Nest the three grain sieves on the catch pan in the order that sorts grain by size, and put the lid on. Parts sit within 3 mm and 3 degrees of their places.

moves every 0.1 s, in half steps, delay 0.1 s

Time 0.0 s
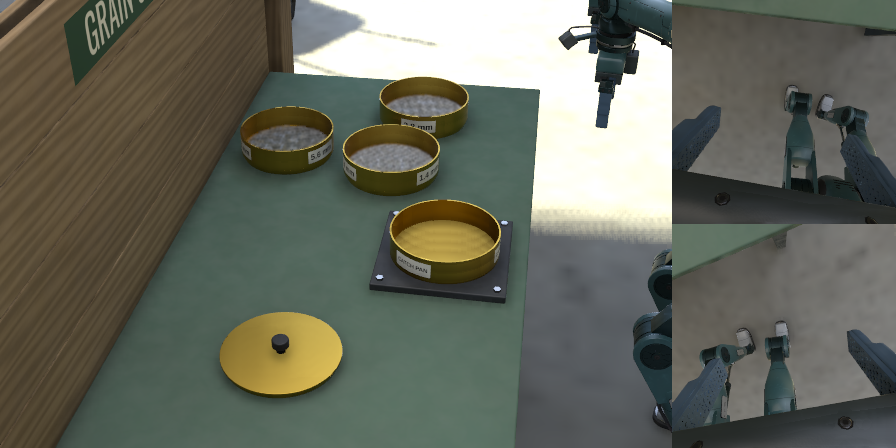C535 R643748789500600501531499595110e699703838 L620728669500600500531500595110e647666599

hold
B503502502
B509506506
B519512511
B529518516
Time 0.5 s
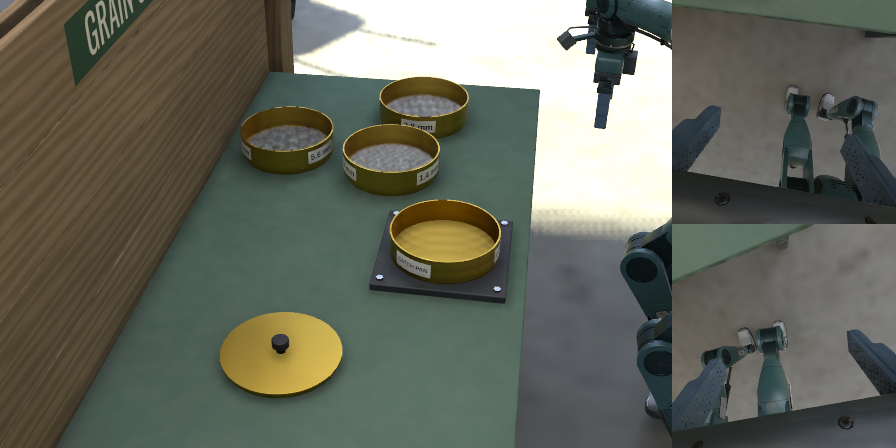C535 R640748788500600501529500596110e696703838 L618728667499600500530500595110e647666598

B537524522
B544529526
B549532529
B553534531
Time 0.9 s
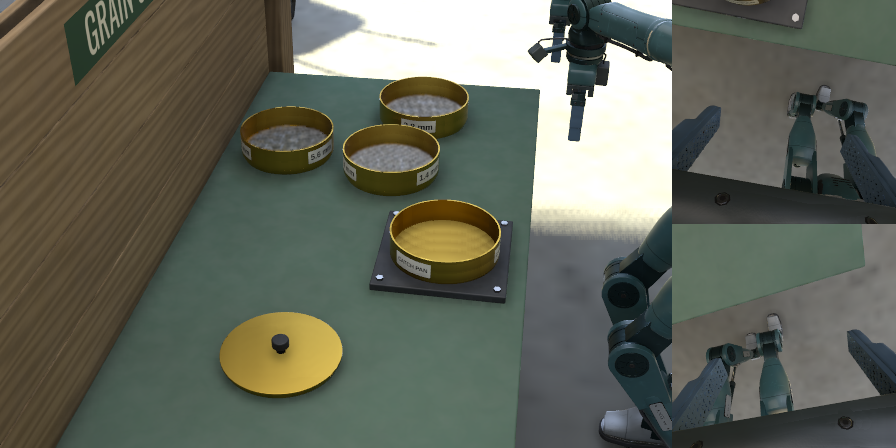C535 R615748777500600501523499597110e671703831 L601728655499600500524500597110e636666589

B555537533
B557538534
B555537533
B553535532
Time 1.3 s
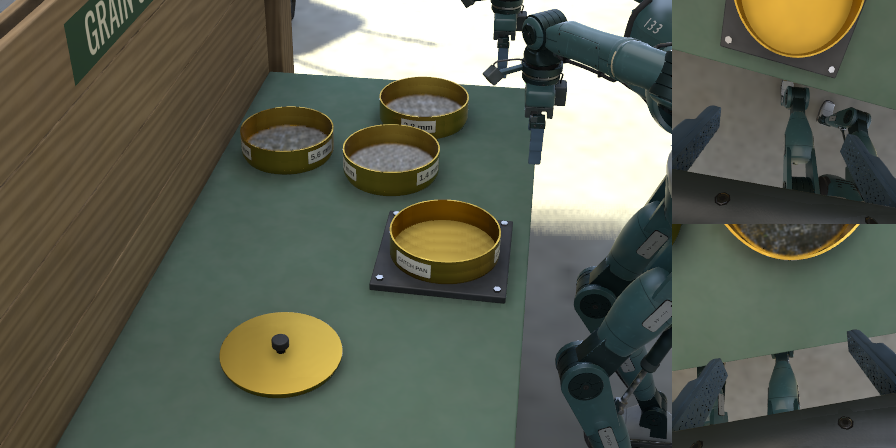C535 R581748759500600501513499599110e632703818 L579728636500600500514500599110e621666574

B549532530
B544528526
B536524522
B528518517
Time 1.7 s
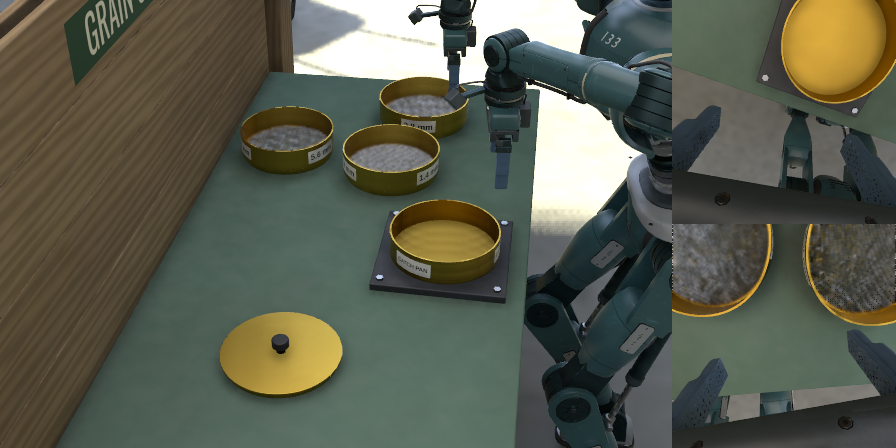C535 R553748740500600501505499600110e598703803 L562728618500600500506500600110e609666559

B519512512
B510506506
hold
hold
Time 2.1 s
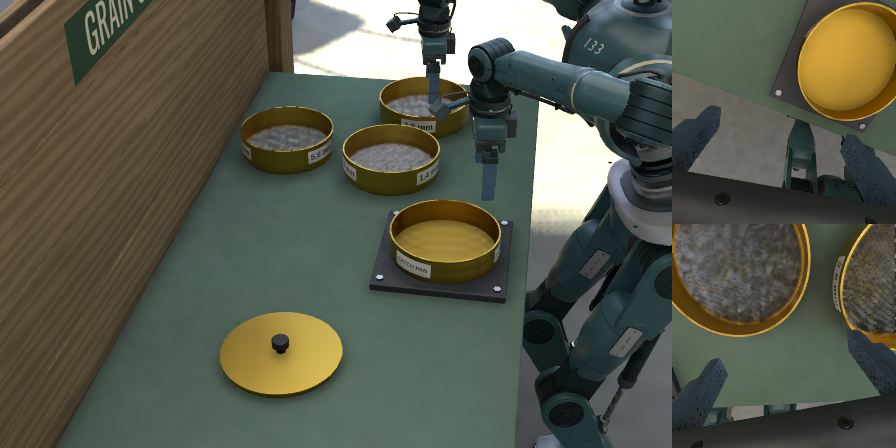C535 R544748733500600501502499600110e584703796 L557728611500600500503500600110e604666552

hold
hold
hold
R500506500 L500506500
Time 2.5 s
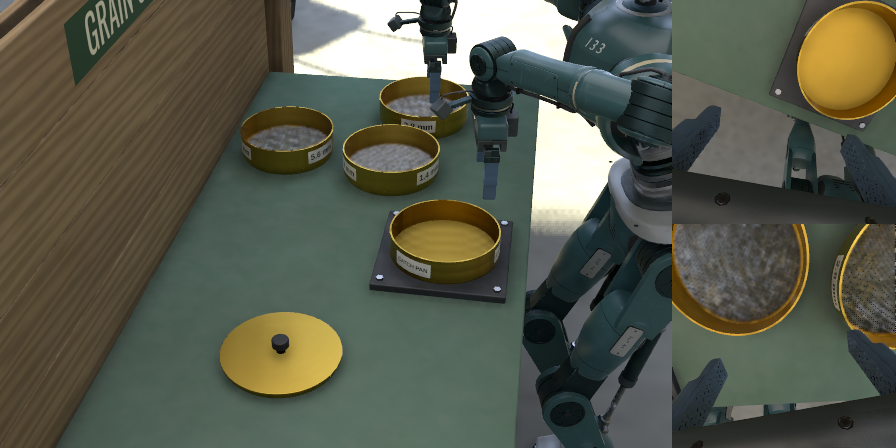C535 R545748733500600501502499600110e584703796 L557728611500600500503500600110e604666552

R500520500e500518500 L500520500e500518500
R500536500e500536500 L500536500e500536500
R500548500e500546500 L500548500e500546500
R500550500e500546500 L500550500e499546499
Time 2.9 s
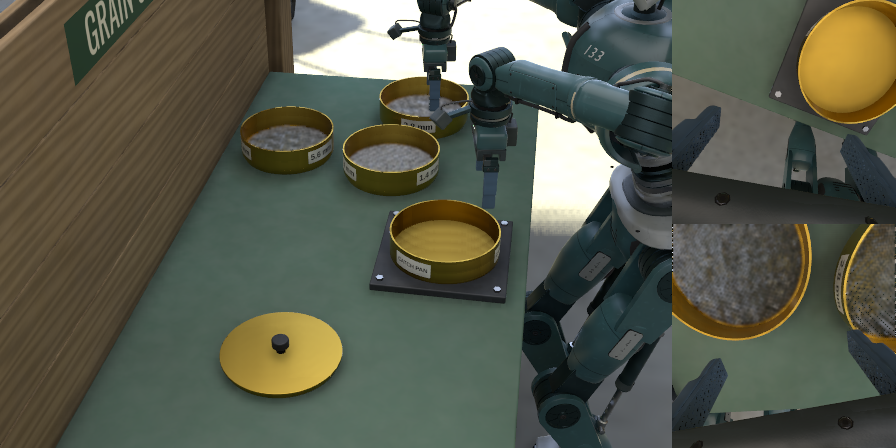C535 R545754733500600501502499600110e584707796 L557734611500600500503500600110e604670552

R500546500e500544500 L500546500e499544499
R500536500e500540500 L500538500e500540500
R500522500e500532500 L500522500e504534502
hold
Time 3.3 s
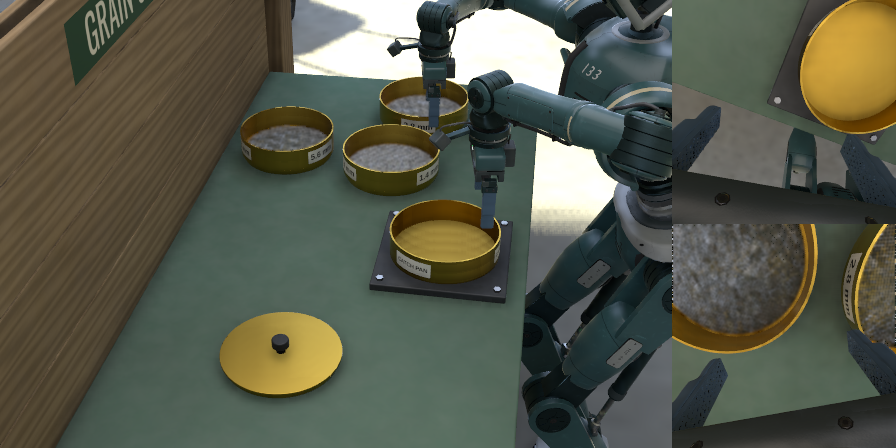C535 R545763733500600501502499600110e584717796 L557743611500600500503500600110e604679552

L500500500
hold
hold
hold
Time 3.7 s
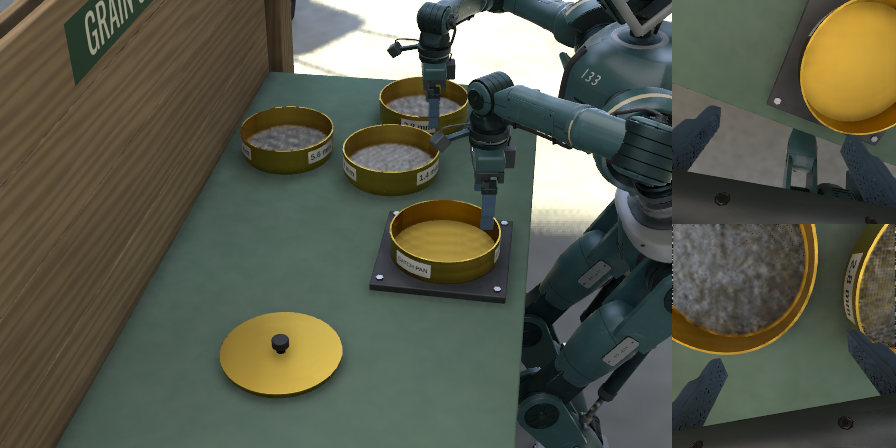C535 R545763733500600501502499600110e584718796 L557743611500600500503500600110e604682552

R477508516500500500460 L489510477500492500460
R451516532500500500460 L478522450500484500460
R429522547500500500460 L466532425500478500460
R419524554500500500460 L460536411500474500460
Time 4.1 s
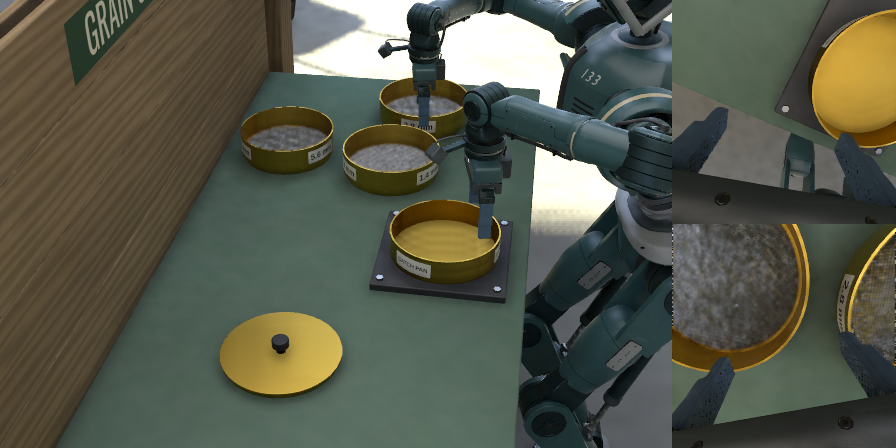C535 R538765738500600500502500600092e584719796 L554746604500600500495500600093e605685550

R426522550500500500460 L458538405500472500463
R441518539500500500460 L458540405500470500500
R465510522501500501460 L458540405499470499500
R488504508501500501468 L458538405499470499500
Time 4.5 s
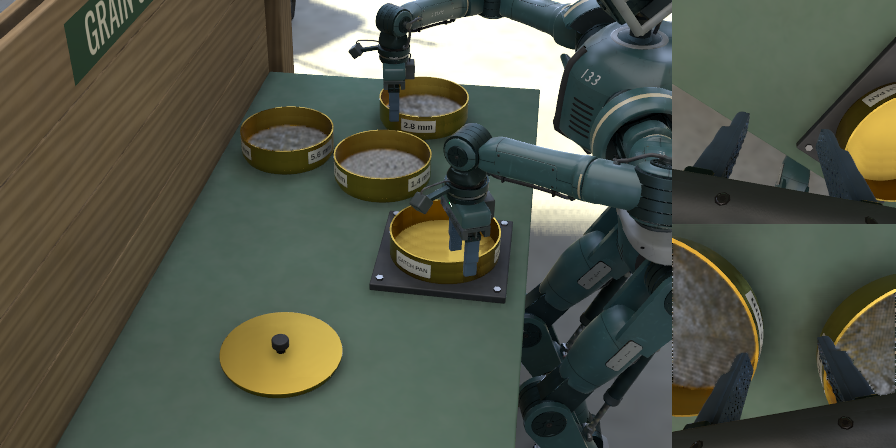C535 R523770747501600500502500600056e582721794 L545754584500600501474499597057e609695545

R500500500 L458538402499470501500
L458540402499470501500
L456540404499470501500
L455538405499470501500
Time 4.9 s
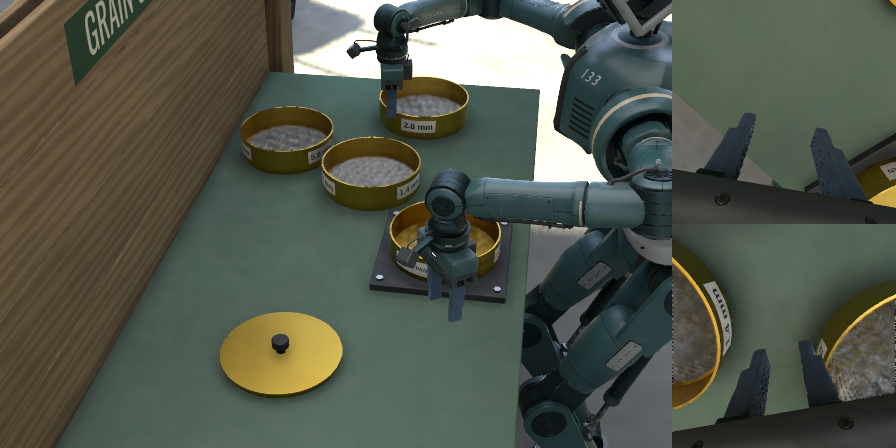C535 R523770747500600500502500600028e581721794 L536762564500600501454499589052e609699544

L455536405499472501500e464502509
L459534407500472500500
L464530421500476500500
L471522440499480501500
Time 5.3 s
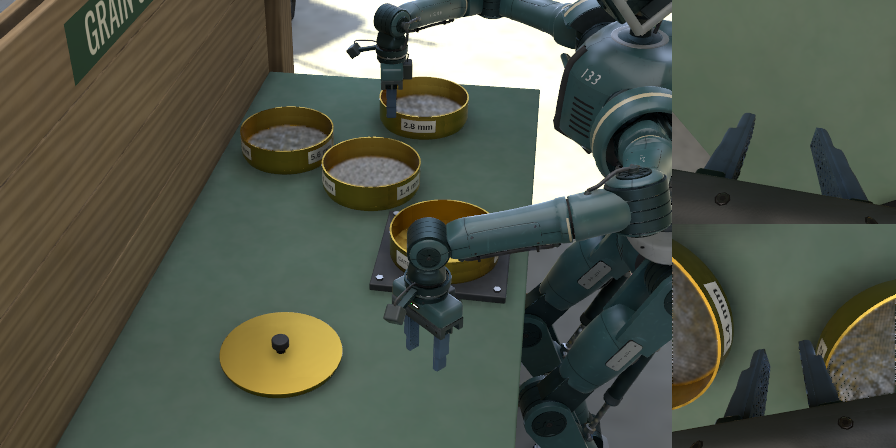C535 R523770747500600501502499600028e581721794 L527770544500600502436499577052e602699546

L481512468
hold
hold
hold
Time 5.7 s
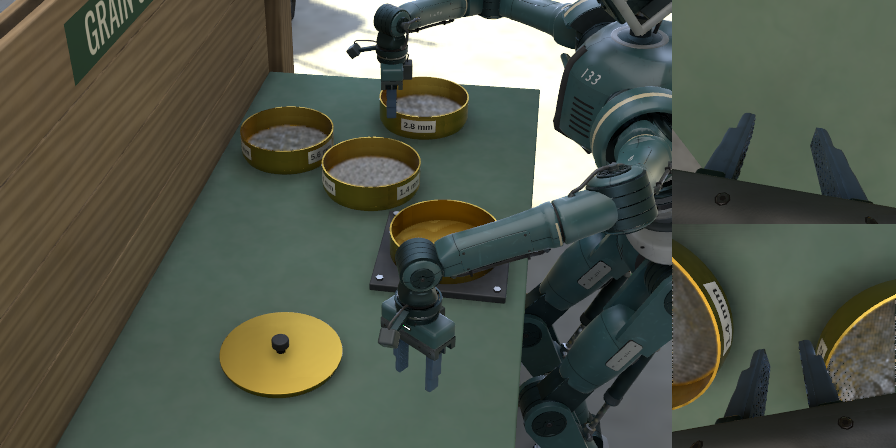C535 R523770747500600501502499600028e581721794 L524772538500600501431499573052e596699548

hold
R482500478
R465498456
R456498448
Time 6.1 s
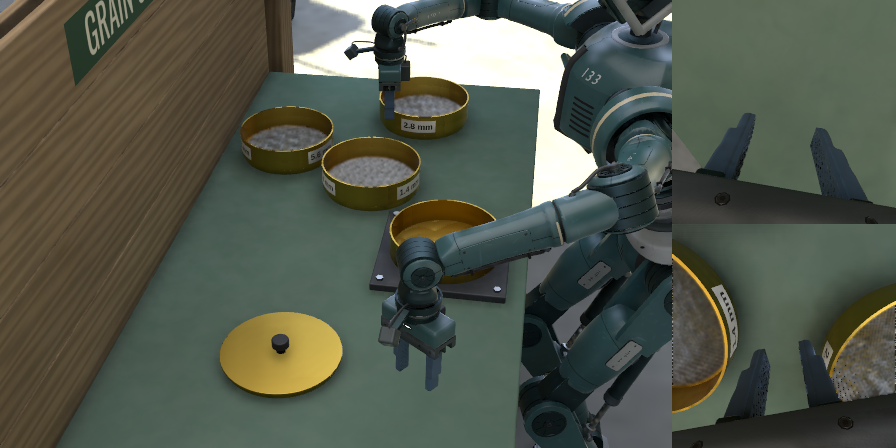C535 R521770744500600500502500600028e580721792 L524772539499600501432499573052e596699548

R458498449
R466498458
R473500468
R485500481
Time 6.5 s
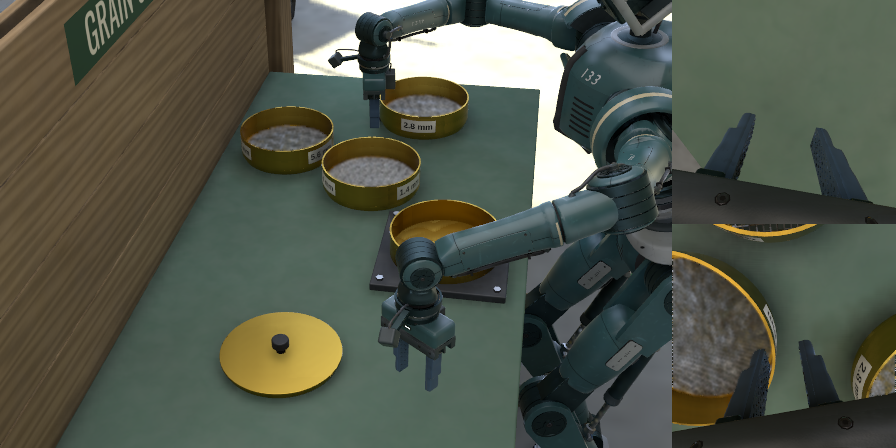C535 R513769734501600501502499600028e570721783 L524772538499600501432499573052e596699548

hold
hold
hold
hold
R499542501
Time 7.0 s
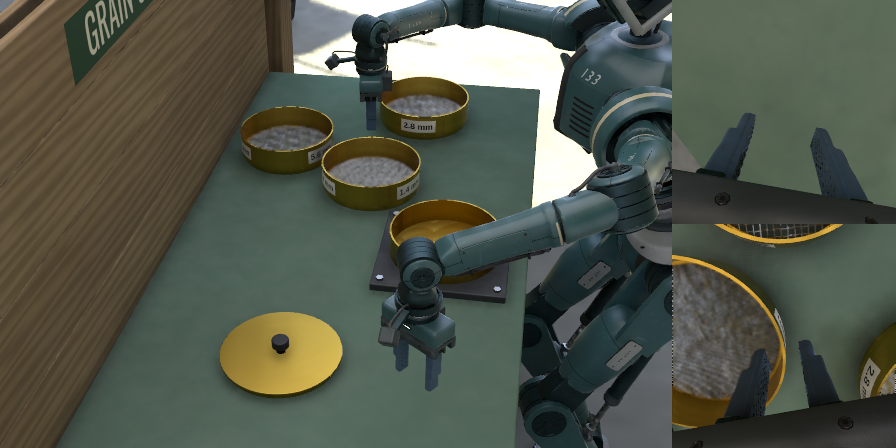C535 R512769733500600501502499600028e568721781 L524772538499600501432499573052e596699548

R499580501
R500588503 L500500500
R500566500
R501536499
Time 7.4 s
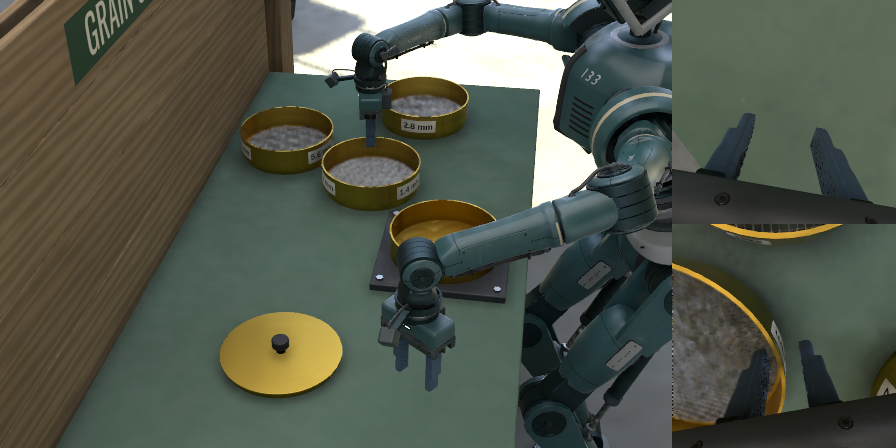C535 R511782733501600500502500600028e569726781 L524772538499600501432499573052e597699548

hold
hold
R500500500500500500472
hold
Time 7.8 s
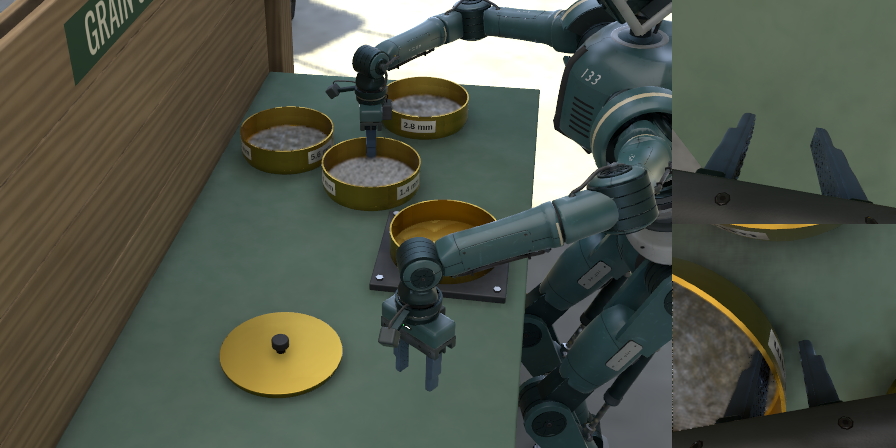C535 R512786733500600500502500600028e569728781 L524772538499600501432499573052e597699548

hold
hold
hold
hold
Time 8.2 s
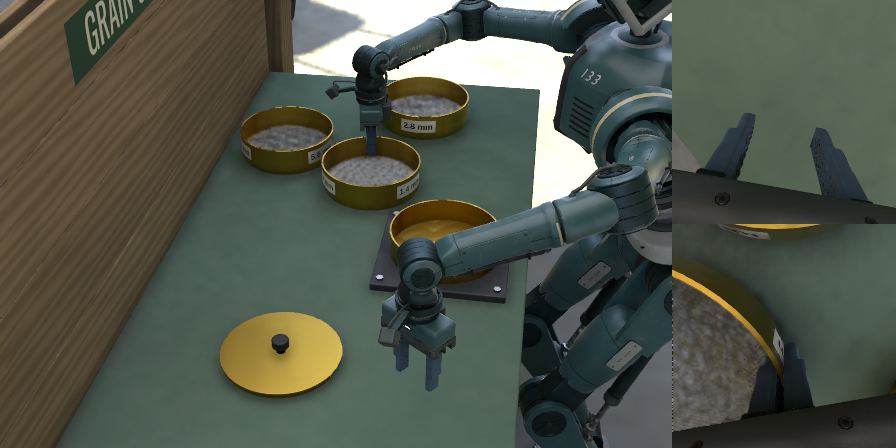C535 R512786733500600500502500600003e569728781 L524772538499600501432499573052e597699548

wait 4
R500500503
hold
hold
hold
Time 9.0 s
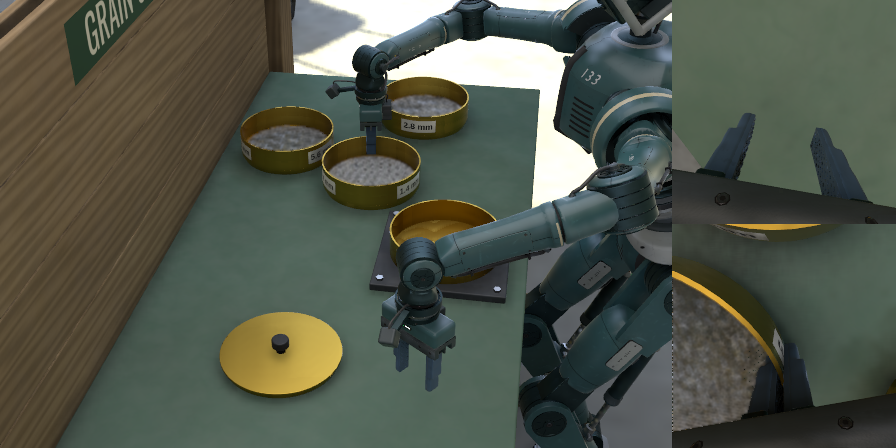C535 R512786733500600500502500600003e569728781 L524772538499600501432499573052e597699548

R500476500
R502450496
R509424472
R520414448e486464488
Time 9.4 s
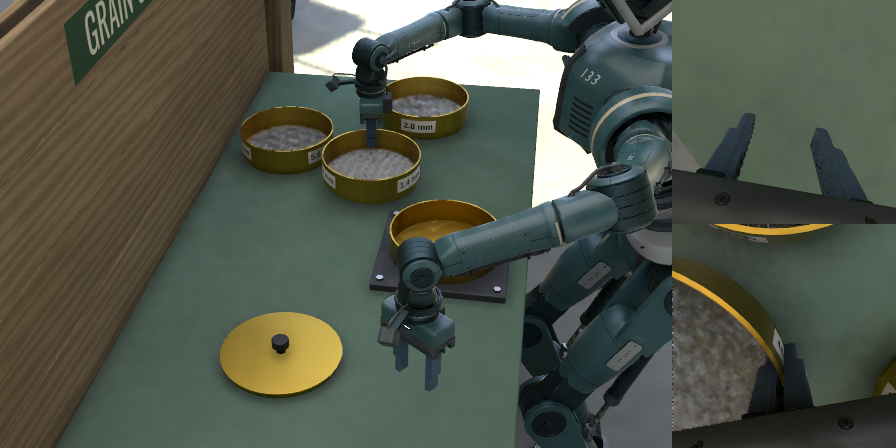C535 R512780733500600502502498600003e568726781 L524772538500600501432499573052e597699548

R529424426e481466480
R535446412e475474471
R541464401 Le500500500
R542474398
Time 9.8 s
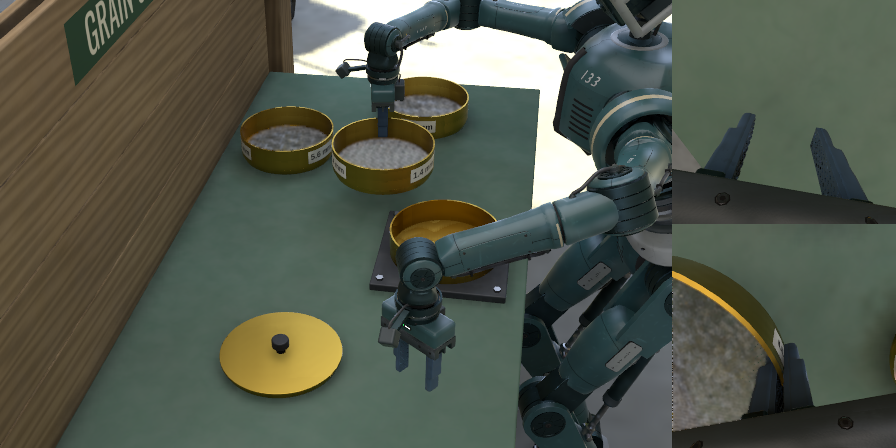C535 R519767717500600502502498600003e564720776 L524772538500600501432499573052e597700548

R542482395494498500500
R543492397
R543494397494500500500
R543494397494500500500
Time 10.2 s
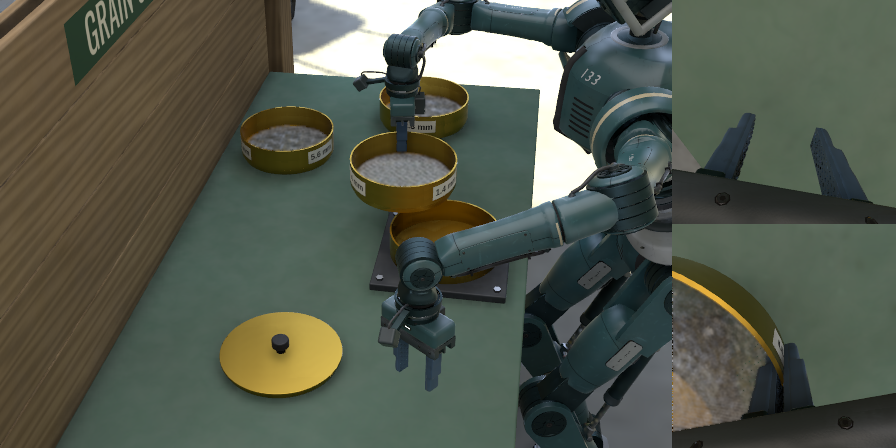C535 R528764695500600501502499600003e558717765 L524772538500600501432499573052e597699548

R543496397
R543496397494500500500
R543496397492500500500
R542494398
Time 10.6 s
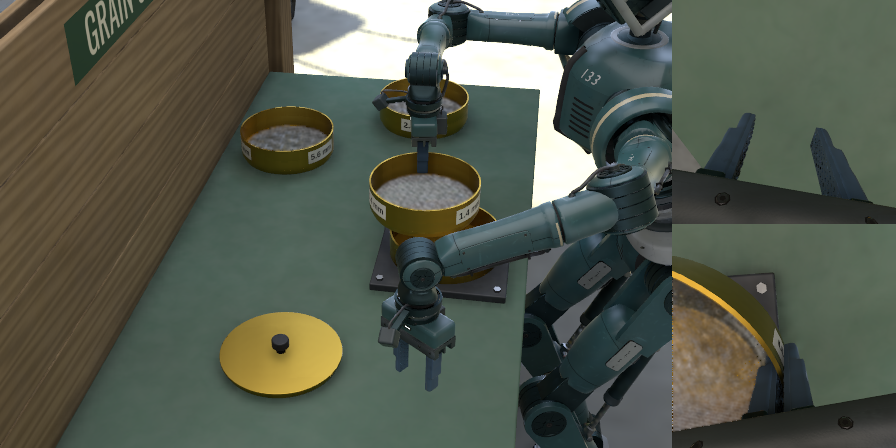C535 R537764674500600500502500600003e552717749 L524772538500600501432499573052e597699548

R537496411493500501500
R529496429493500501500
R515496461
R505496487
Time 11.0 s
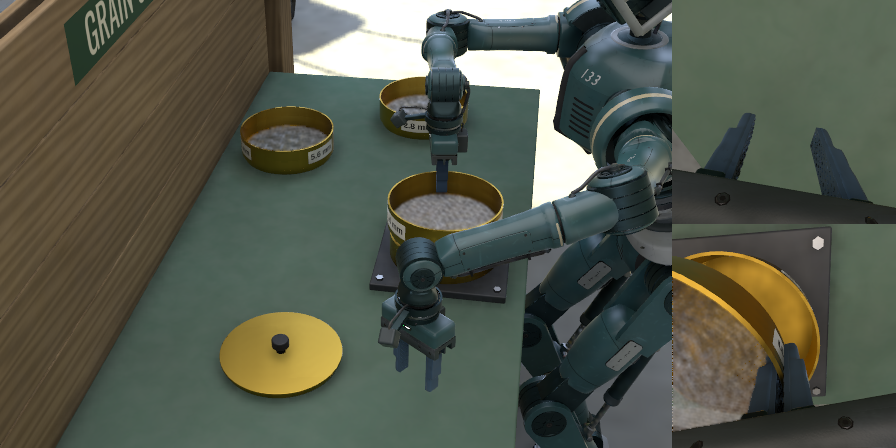C535 R544763656500600497502503600003e550717733 L524772538499600501432499573052e597699548

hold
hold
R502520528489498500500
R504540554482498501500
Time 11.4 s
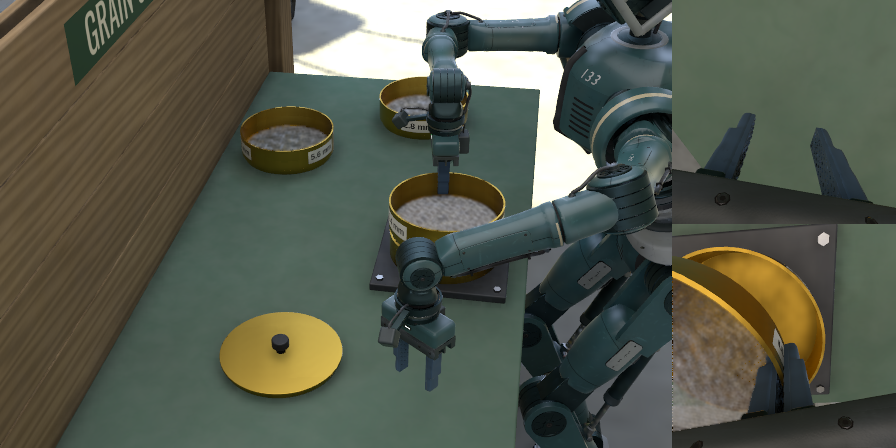C535 R545764656500600496502504600003e550717732 L524772538499600501432499573052e597699548

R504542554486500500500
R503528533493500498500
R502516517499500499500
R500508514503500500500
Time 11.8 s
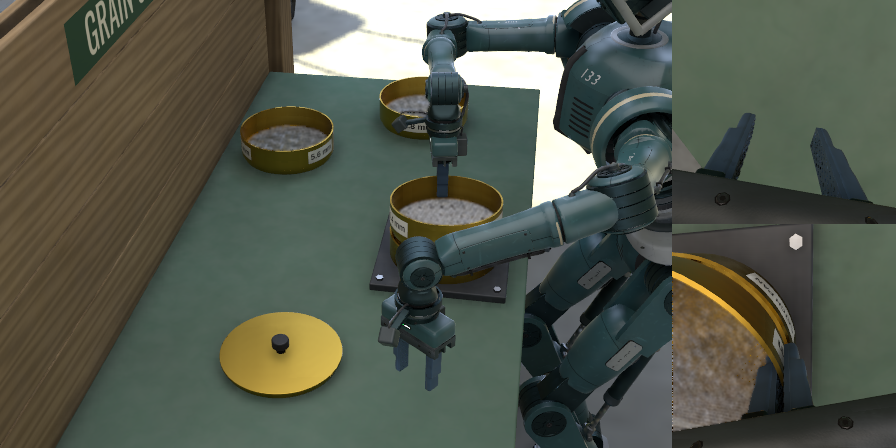C535 R545772666500599489501511599003e552723746 L524772538499600501432499573052e597699548

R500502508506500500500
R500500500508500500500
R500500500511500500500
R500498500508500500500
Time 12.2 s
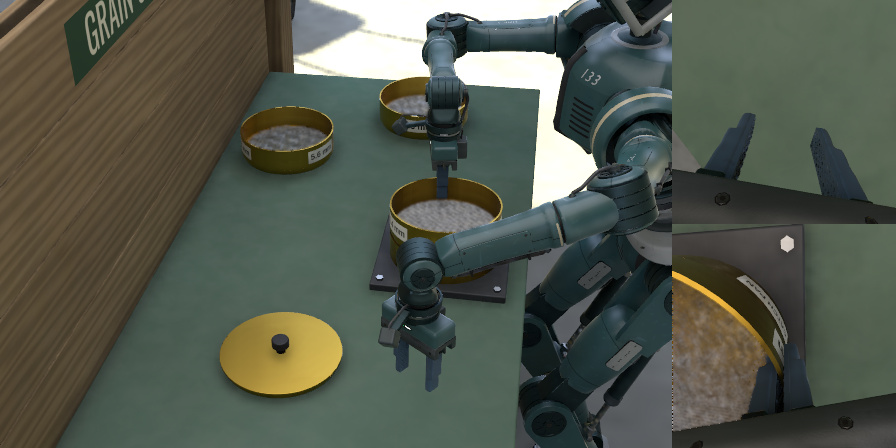C535 R545773667500600496501504600003e551723745 L524772538499600501432499573052e597699548

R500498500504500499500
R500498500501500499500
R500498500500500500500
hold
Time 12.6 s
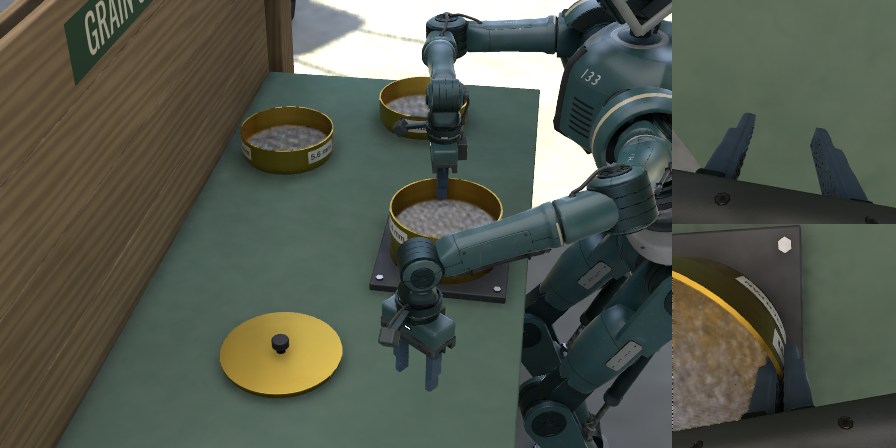C535 R545773667500600500501500600003e551722741 L524772538499600501432499573052e597699548

hold
R500500500500500500521
hold
hold
hold
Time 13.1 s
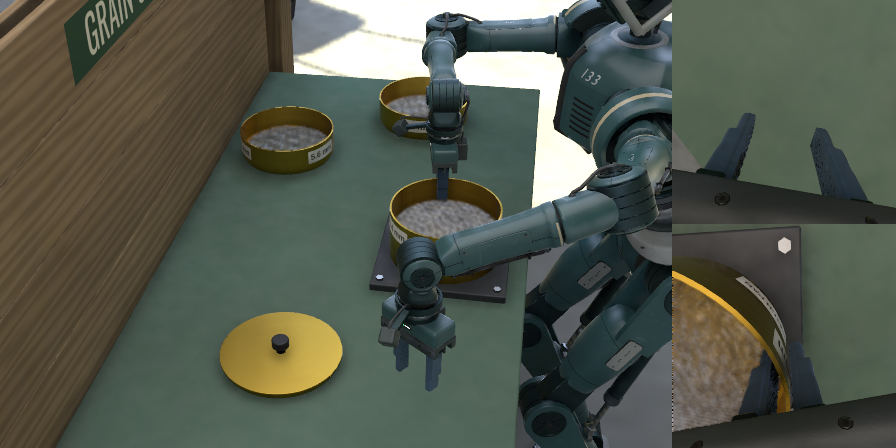C535 R545773667500600501501499600017e551722741 L524772538499600501432499573052e597699548

hold
hold
R500482500
R500446500
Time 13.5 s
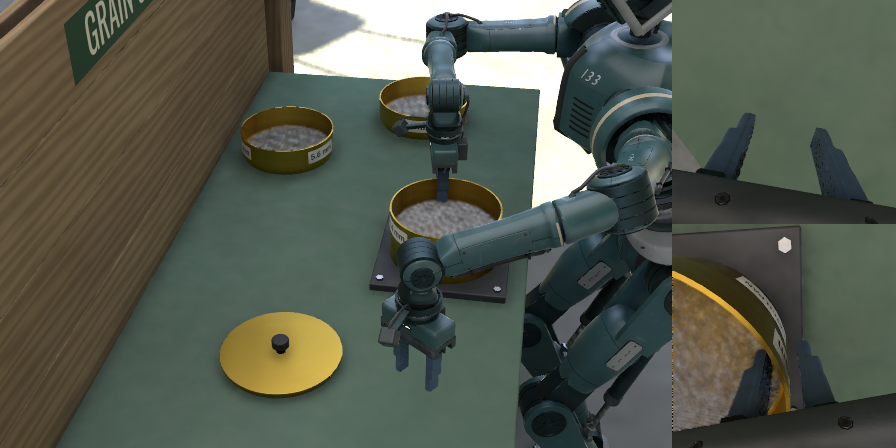C535 R545773667500600500501500600024e551722741 L524772538499600501432499573052e597699548

R498420513500502500504
R495418538500506500500
R488442569500512500500
R484476591500514500500
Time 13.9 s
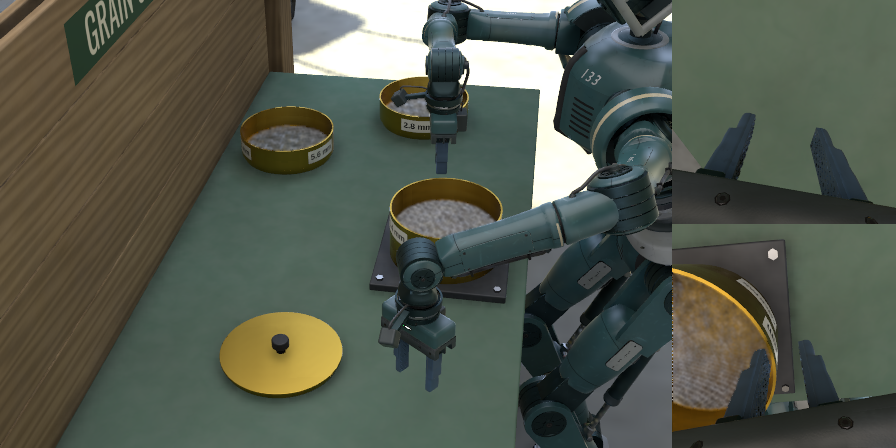C535 R544757672500600500504500600028e551715744 L524772538499600501432499573052e597699548

R484500603501516499500
R484510606500518497500
R482516604500518500500
R481520606500516500500
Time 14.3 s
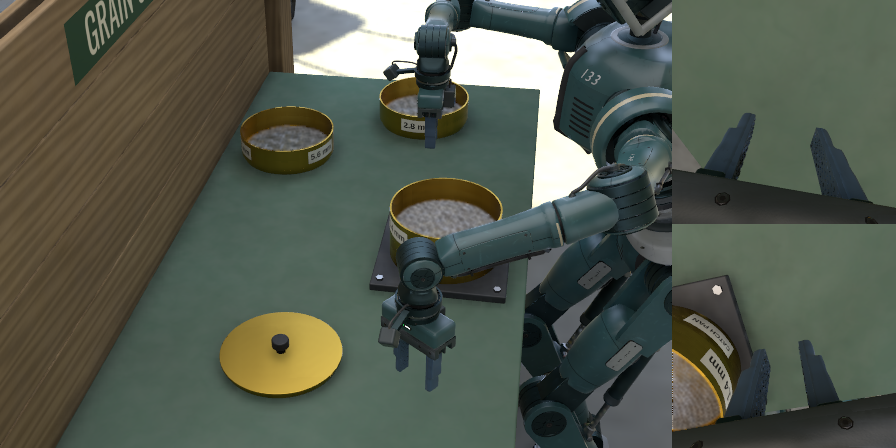C535 R541757694500600500517500599028e557715763 L524772538499600501432499573052e597699548

R482518604500516500500
R482518604501518499500
R484520603501518499500
R484520606501516501500
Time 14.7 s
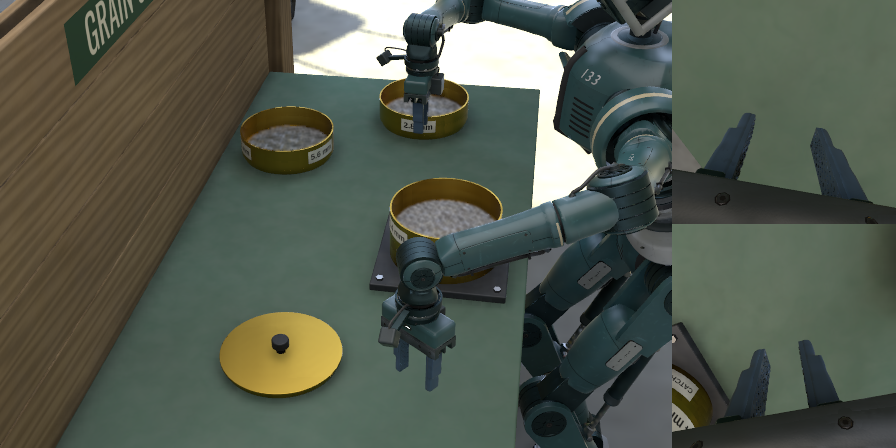C535 R537761716501600500529500596028e567718781 L524772538499600501432499573052e597699548

R482520607501516501500
R482520607500518500500
R482520604500518500500
R482518604501516501500
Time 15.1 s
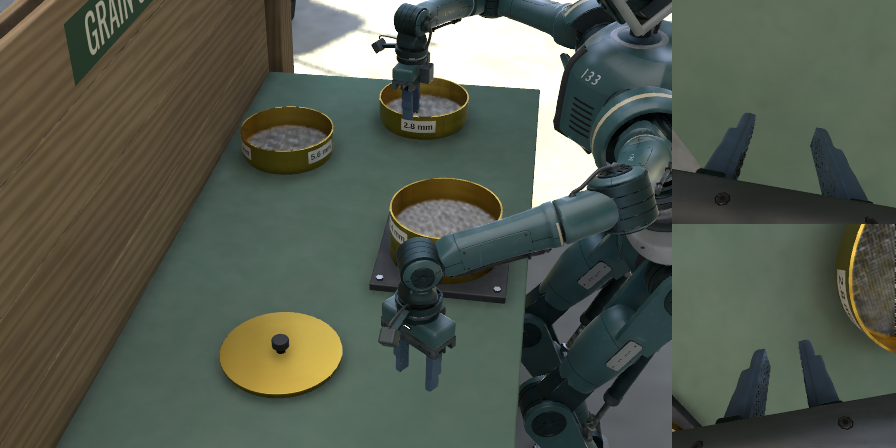C535 R533766738501600500541500591028e580720793 L524772538499600501432499573052e597699548

R486516596503516500500
R489516579501514499500
R491510552500508500500
R495504524
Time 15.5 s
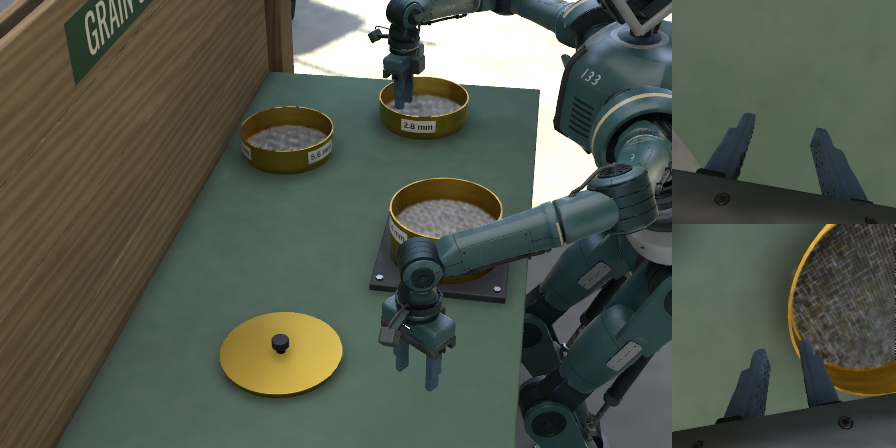C535 R530769757501600500551499586028e590721799 L524772538499600501432499573052e597699548

hold
hold
hold
hold
hold
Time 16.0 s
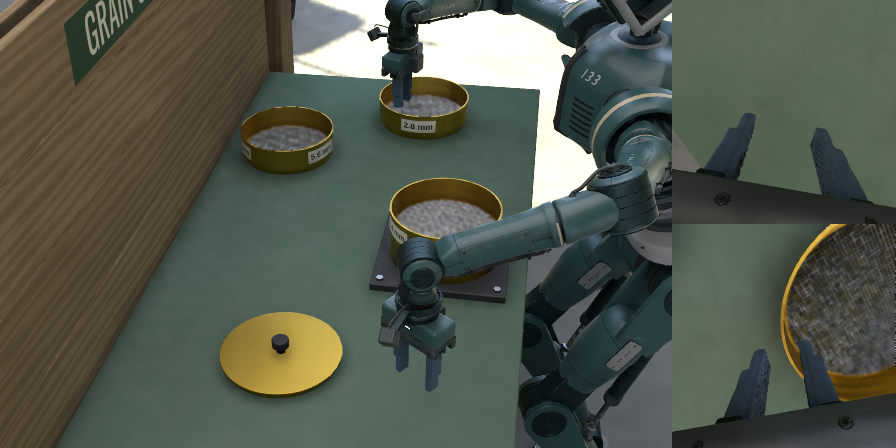C535 R530769758500600500551500586028e591721800 L524772538499600501432499573052e597699548

R500500497
hold
hold
hold
R500540500500502500500
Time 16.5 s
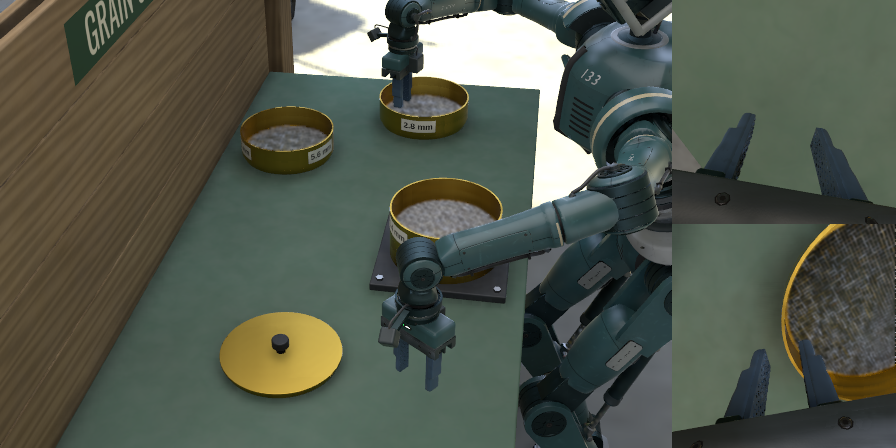C535 R530769758500600500551500586028e591721800 L524772538499600501432499573052e597699548

R503580500
R503588500
R500566500
R500538500
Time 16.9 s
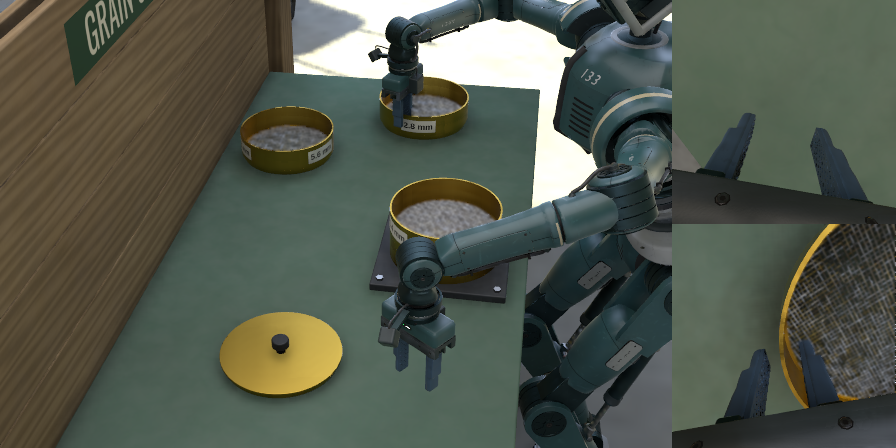C535 R530783758501600500552500586028e591725800 L524772538499600501432499573052e597699548

hold
hold
R500498500500500500472
hold
R500500500
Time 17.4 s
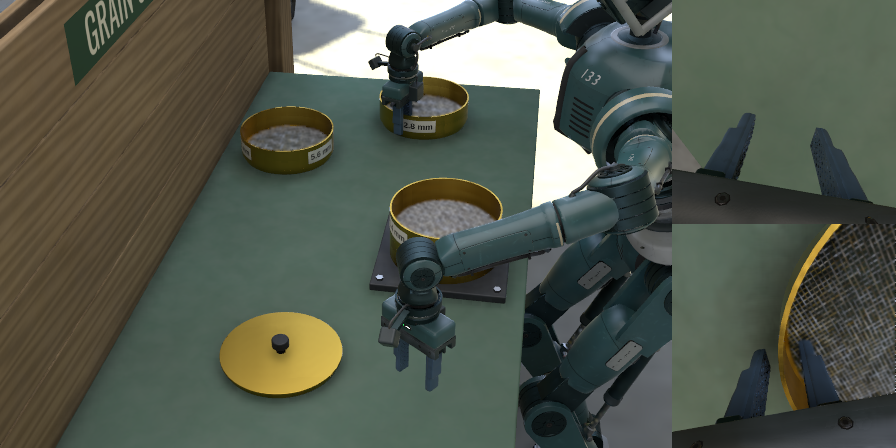C535 R530786758501600500552500586028e592727800 L524772538499600501432499573052e597699548

hold
hold
hold
hold
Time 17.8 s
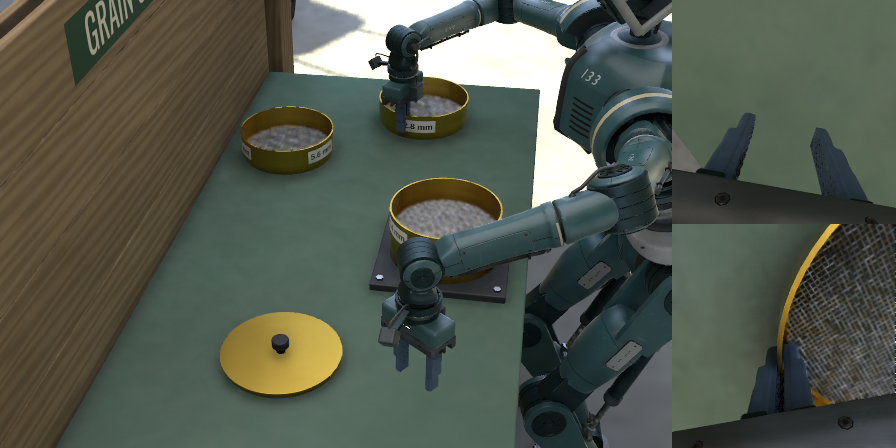C535 R530786758501600500552500586004e592727800 L524772538499600501432499573052e597699548

hold
R500476500
R497452494500502500500
R494434470503512500500e476476489
R489430439503522500500
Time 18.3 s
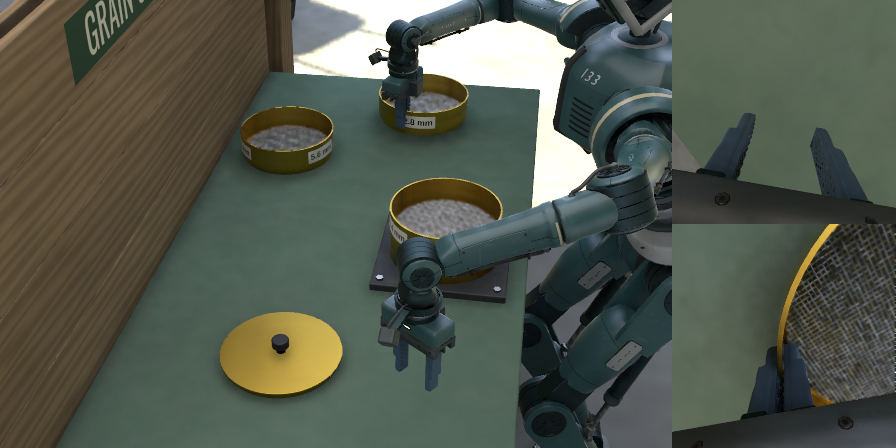C535 R530782758500600499552501585004e592726800 L524772539500600501432499573052e597699548

R486440417501530499500
R485454408501534499500
R485462405501534499500
R488464405501536499500
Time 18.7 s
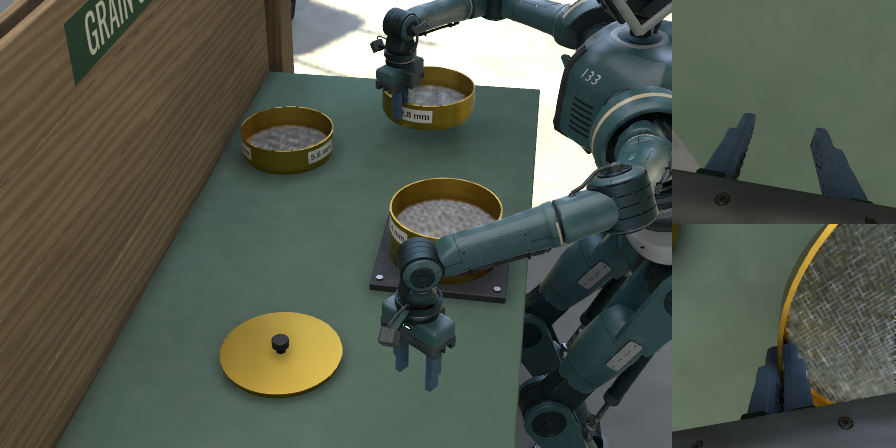C535 R527770742499600499569501572004e581722794 L524772538499600501432499573052e597699548

R488462405501536499500
R489462406503536497500
R492462409500536497500
R496464411500536497500
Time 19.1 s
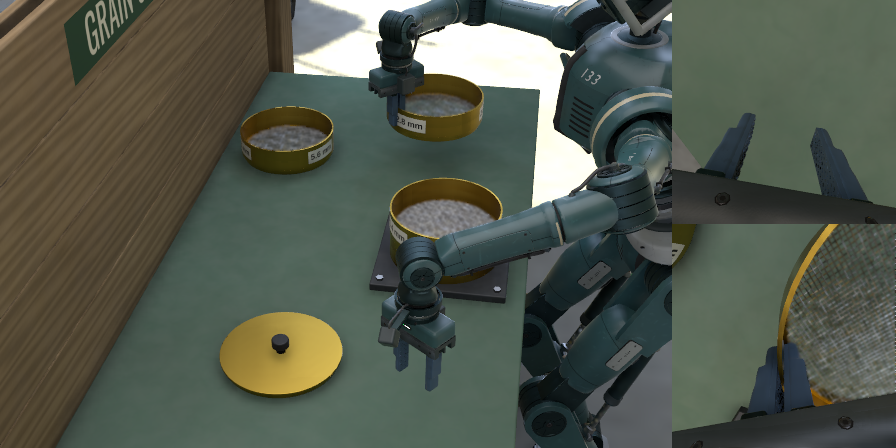C535 R524763722499600500586501551004e568720781 L524772538499600501432499573052e597699548

R497466412500536497500
R499468411500536497500e460476431
R501472411500536497500e465476431
R504476411500536497500e471464431
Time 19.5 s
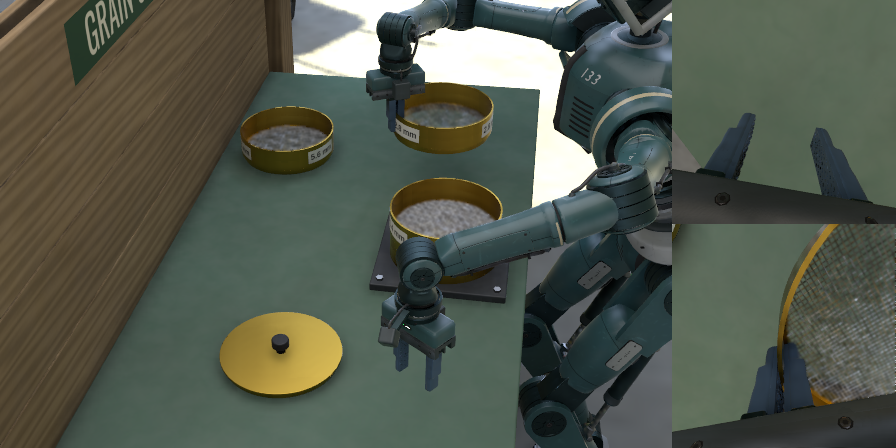C535 R523756703500600499597500526004e559716767 L524772538499600501432499573052e596699548

R507482414502536496500e477460431
R508482415502536496500
R511488415499536496500
R513494414499538496500
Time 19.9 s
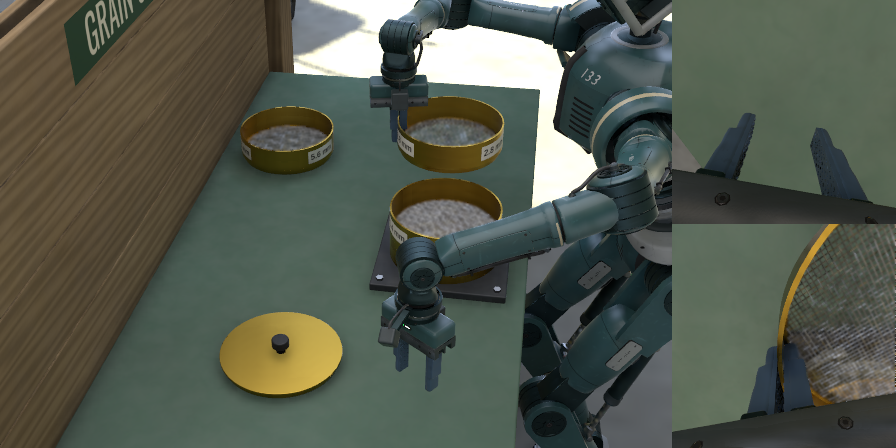C535 R525752684500600500600500499004e553709752 L524772538499600501432499573052e597699548

R513494414499536496500
R517494413499536496500
R521494412499536496500
R523496413500534494500
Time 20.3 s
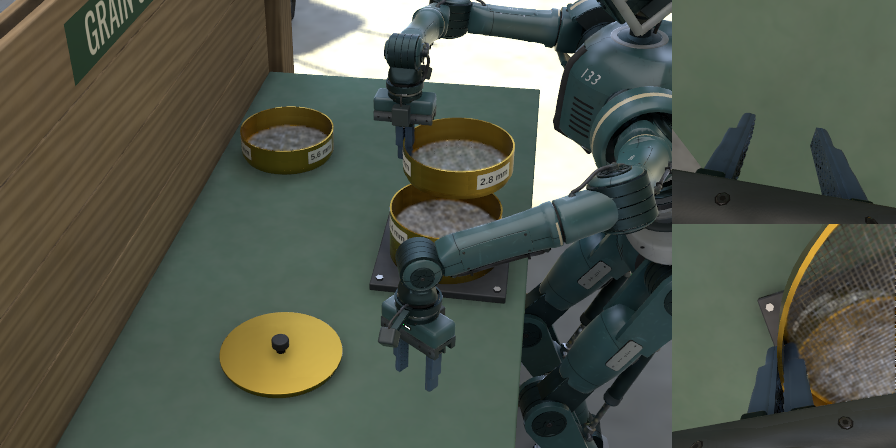C535 R527751666501600499596499471004e551708736 L524772538499600501432499573052e597699548

R521496423497530494500
R518496440497524494500
R510496466497514497500
hold
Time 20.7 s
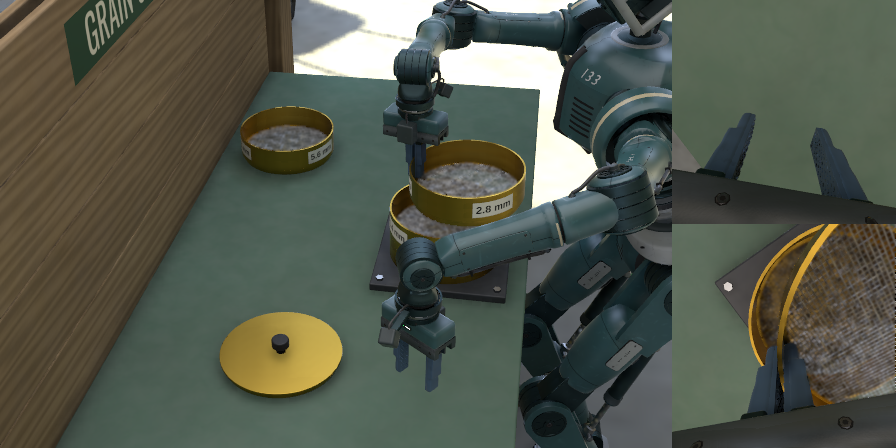C535 R532751650503600499586497450004e552707721 L524772538499600501432499573052e597699548

hold
R501496501
R503496500497500494500
hold
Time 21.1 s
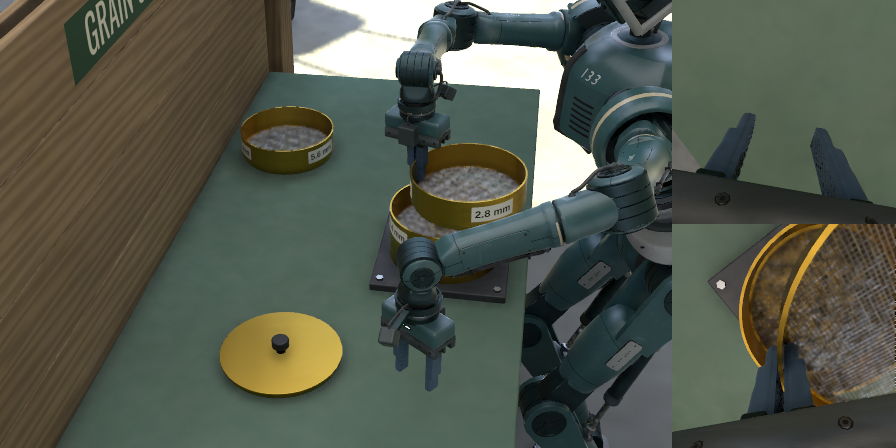C535 R532751648503600499586497448004e552706720 L524772538499600501432499573052e597699548

R487510509496500493500
R461530526492500488500
R452542531491500487500
R467536523
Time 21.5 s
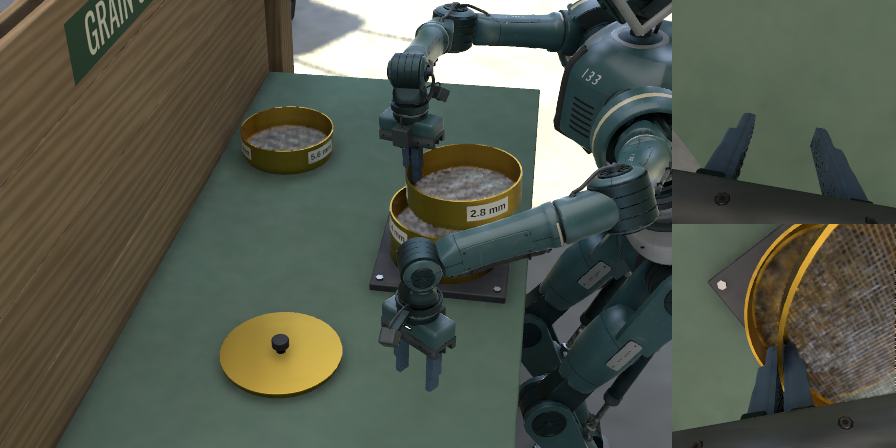C535 R529754650507600496585492449004e551709722 L524772538499600501432499573052e597699548

R481522512
R488510508500500500500
R490504507503500503500
R497500503504500507500
